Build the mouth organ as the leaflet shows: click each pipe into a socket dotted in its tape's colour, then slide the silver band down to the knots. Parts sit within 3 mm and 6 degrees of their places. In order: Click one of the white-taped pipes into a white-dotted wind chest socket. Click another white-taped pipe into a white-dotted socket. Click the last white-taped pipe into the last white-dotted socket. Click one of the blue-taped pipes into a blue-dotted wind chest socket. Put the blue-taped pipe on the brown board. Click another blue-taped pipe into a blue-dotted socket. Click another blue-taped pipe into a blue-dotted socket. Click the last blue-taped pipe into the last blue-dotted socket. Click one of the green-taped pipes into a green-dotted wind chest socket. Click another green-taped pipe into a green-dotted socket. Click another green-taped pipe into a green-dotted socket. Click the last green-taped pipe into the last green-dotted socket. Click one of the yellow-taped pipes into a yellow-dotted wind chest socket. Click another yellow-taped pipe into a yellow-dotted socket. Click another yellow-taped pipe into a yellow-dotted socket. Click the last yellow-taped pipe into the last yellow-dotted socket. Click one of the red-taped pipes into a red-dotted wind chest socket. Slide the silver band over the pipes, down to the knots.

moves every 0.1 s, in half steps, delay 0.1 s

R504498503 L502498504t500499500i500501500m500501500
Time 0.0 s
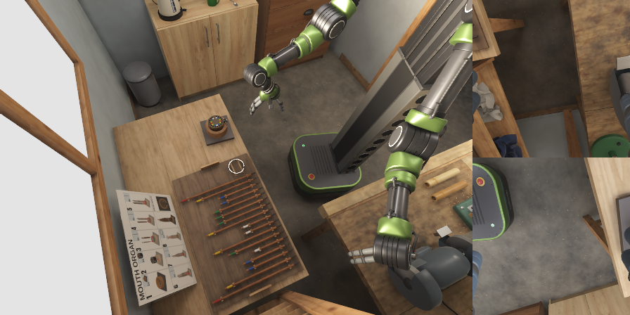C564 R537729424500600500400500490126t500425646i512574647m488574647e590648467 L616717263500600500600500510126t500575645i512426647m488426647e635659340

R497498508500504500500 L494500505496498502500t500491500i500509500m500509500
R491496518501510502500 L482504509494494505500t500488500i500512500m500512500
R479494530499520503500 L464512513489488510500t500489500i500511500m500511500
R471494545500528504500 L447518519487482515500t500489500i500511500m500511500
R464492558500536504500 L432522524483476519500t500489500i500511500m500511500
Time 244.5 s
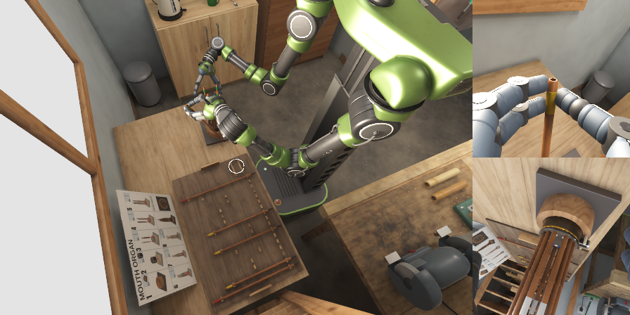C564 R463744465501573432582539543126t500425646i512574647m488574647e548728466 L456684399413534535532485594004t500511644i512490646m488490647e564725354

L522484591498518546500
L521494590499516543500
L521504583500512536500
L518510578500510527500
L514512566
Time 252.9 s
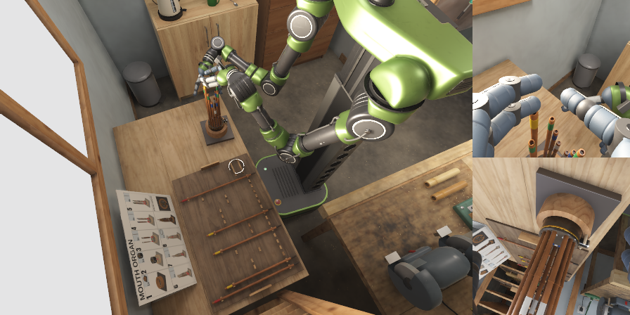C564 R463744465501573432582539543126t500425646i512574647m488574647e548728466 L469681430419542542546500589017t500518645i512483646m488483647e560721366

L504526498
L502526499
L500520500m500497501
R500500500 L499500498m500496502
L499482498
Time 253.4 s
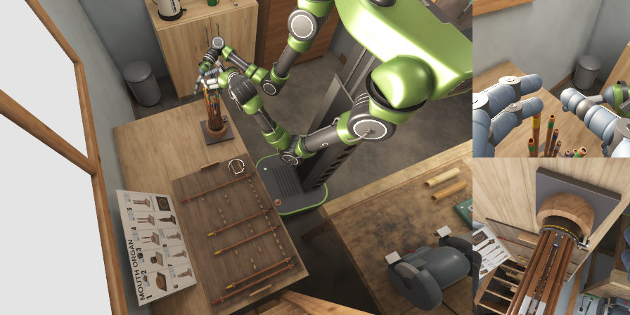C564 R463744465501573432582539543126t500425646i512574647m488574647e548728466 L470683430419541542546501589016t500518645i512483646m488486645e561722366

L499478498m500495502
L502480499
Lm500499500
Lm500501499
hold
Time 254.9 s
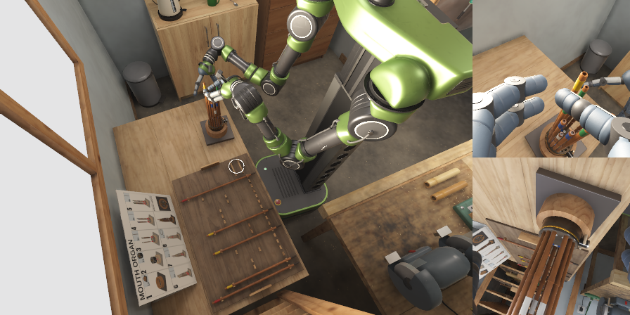C564 R463745466501573432582539543126t500425646i512574647m488574647e548728466 L474686408424557533535493593010t500513644i512487646m488486646e563724357

L508570374499482474500
L506572375499482474500
L503574378499482474500
L503576378499482474500
L501578379499482474500
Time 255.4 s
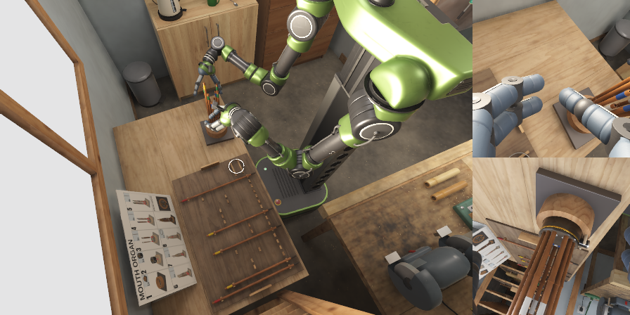C564 R463745466501573432582539543126t500425646i512574647m488574647e548728466 L475701383433570524522488597014t500516646i512485647m488485647e569726349

L501580379499482474500
L500580380499482474500
L500580380499482474500
L500580380499482474500
L498582381499482474500
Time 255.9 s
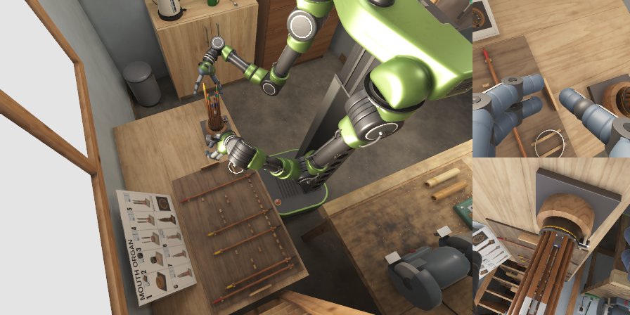C564 R463744466501573432582539543126t500425646i512574647m488574647e548728466 L474718358444581516507486599014t500516646i512485647m488485647e572727344

L498582381499484474500
L496584382499484476500
L497584384499484476500
L497586384499482474500
L497586384499482474500
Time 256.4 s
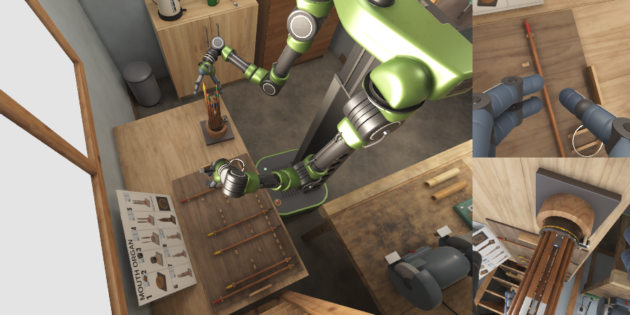C564 R463744466501573432582539543126t500425646i512574647m488574647e548728466 L473735334458590510494486599014t500516646i512485647m488485647e570726338

L495586385499482474500
L496588386499482474500
L494588387498482472500
L495588389498482472500
L494590392498480472500
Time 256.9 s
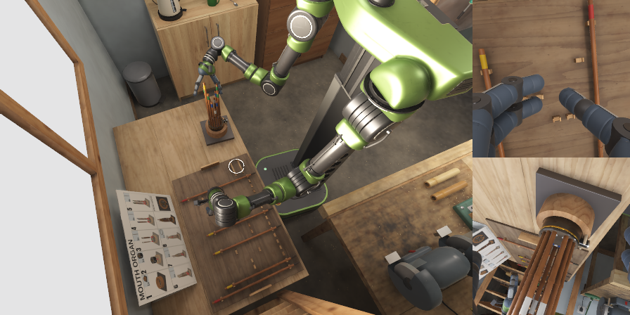C564 R463744465501573432582539543126t500425646i512574647m488574647e548728466 L472754311475597505479489597014t500516646i512485647m488485647e563722330

L494590396498480472500
L496582409498480472500
L496570428499484474500
L498554450498486479500
L499538470499490485500
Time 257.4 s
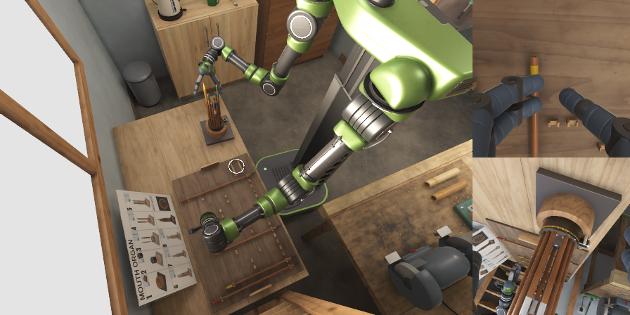C564 R463744465501573432582539543126t500425646i512574647m488574647e548728466 L471771292494600503465495594014t500516646i512485647m488485647e553715320

L501522484497492490500
L502510495
hold
L503500501500500500500
hold
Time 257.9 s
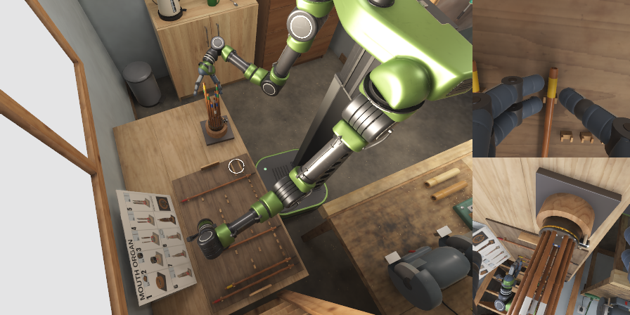C564 R463744465501573432582539543126t500425646i512574647m488574647e548728466 L471775290500600502461498592014t500516646i512485647m488485647e550713319

hold
L501508502
L499518503
L499526503
L499528503
L501526502
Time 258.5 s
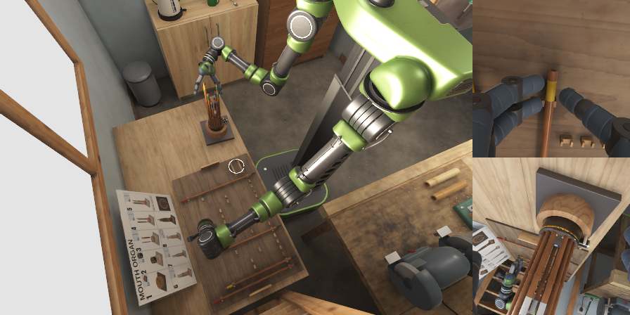C564 R463744465501573432582539543126t500425646i512574647m488574647e548728466 L470778290500600502461498592014t500516646i512485647m488485647e550712319

L503518501
L502510499
hold
hold
L503500501
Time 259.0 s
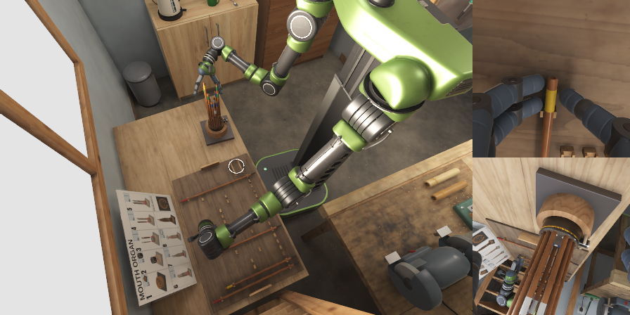C564 R463744465501573432582539543126t500425646i512574647m488574647e548728466 L470781290500600502461498592014t500516646i512485647m488485647e550712318

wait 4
L501498502
hold
hold
L503500501t500495500i500505500m500505500
hold
L503500501t500494500i500505500m500505500
Lt500494500i500501500m500501500
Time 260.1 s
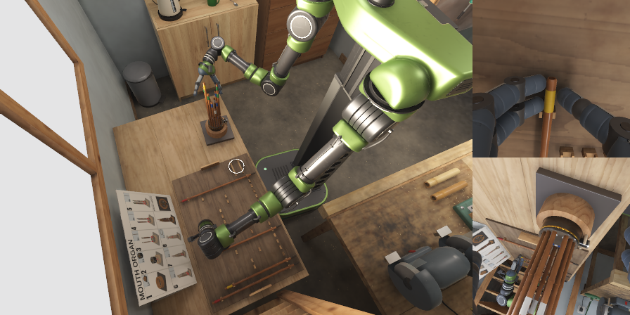C564 R463744465501573432582539543126t500425646i512574647m488574647e548728466 L470781290500600502461498592007t500512646i512488647m488488647e550712319

L501492502t500497499i500503499m500503499
L503482501t500492496i500508497m500508497
L503468501t500487493i500513495m500513495
L503460501t500486492i500513494m500513494
L502466499t500488494i500511495m500511495
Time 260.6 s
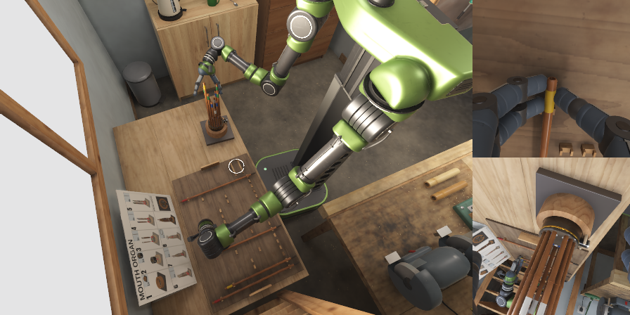C564 R463744465501573432582539543126t500425646i512574647m488574647e548728466 L470779290500600502461498592004t500510645i512489647m488489647e550713319

Lt500490496i500509496m500510496
Lt500490496i500509497m500509497
hold
hold
hold
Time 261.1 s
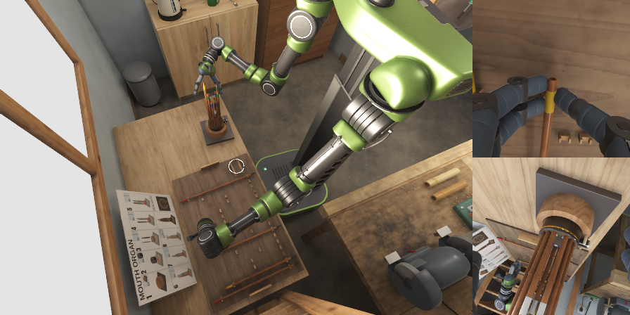C564 R463744465501573432582539543126t500425646i512574647m488574647e548728466 L470775290500600502461498592004t500510645i512489647m488489647e550713319

L502476504501504506500
L500452509502508513500
L496418524502512523500
L491396540505514529500
L488382557505518533500m500510496
